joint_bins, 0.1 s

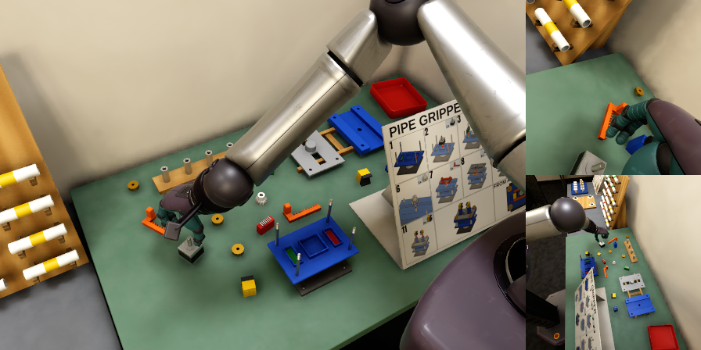R joints 14 79 51 97 48 -43 -82, 568 219 79, 0 0 -100, 97 24 0, 50, tips 15 14 124, 24 79 125, 6 79 125, -10 40 66, -21 39 60. Torso joints 830. Camera 64 433 807, 53 -43 -73, -63 -78 0

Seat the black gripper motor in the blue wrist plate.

127 132 126 125 123 129 130 133 128 128 128 128 128 128 128 128 128 128 128 128 128 128 128 128
